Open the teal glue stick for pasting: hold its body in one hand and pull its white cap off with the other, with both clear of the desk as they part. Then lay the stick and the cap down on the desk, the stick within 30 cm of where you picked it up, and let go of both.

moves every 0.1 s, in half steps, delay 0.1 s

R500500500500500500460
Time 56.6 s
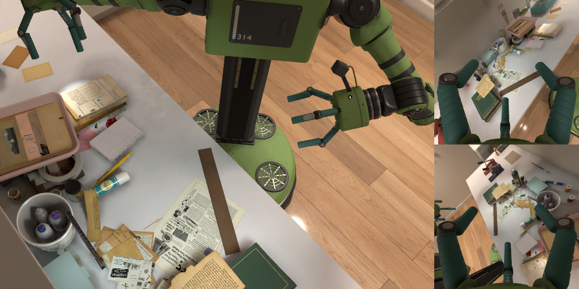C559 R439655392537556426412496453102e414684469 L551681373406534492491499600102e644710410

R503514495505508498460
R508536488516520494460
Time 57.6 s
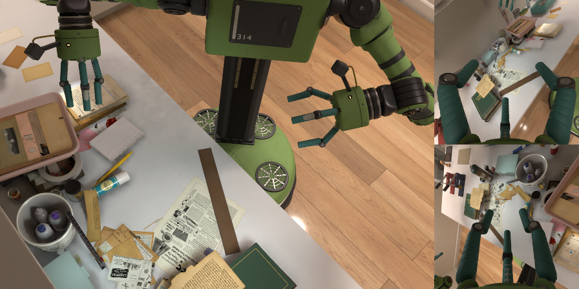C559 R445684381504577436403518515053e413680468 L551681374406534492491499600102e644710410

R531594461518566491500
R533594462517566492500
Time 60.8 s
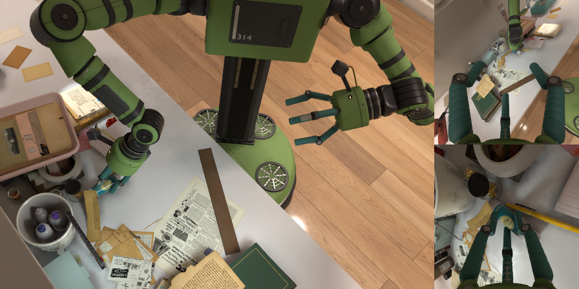C559 R446749368449583478484516597033e432655409 L551681373406534492491499600063e644710410

hold
hold
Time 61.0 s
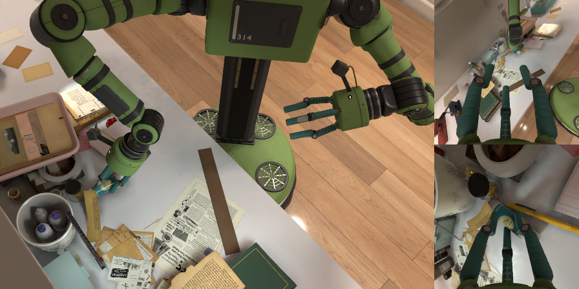C559 R446749368449583478484516597033e432655410 L551681373406534492491499600053e644710410

R500496504 L497500501
R497484521 L488498508495502496500
R491464538 L475496515492504494500
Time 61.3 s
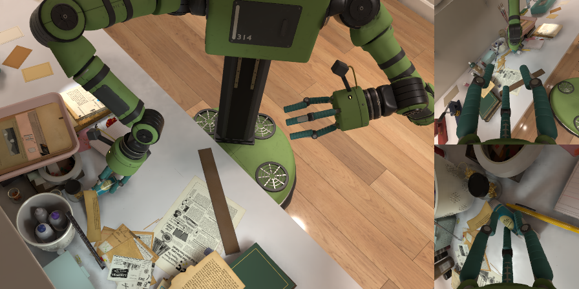C559 R446749369449583478484516597033e431654410 L551681373406534492491499600053e644710410

R491432544501502494500 L464494525487506490500
R499410541501504487500 L458494529486506487500
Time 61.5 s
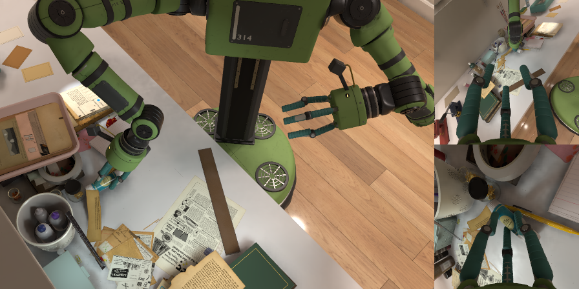C559 R445747372449583478484516597033e430653412 L549681374407535492492502600053e643709409

R520410533505506476500 L453494531483506485500
R539426529507510466500 L450494532482508483500
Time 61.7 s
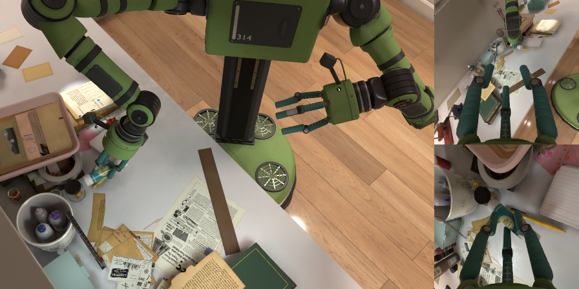C559 R445739375452585478485517597033e426650420 L546680377408538492494506600053e642708406

R552448522510512460500 L447494533482508483500
R559462516509512458500 L447492533482508483500
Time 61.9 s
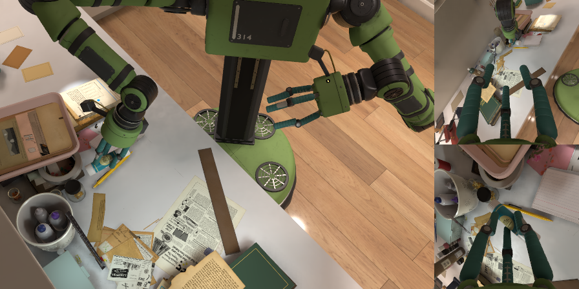C559 R448732378460590480489517598033e422648427 L541680380410542492497512599053e639705401

R561472515509512456500 L446494535481508484500
R564474514509512456500 L446494535481508484500
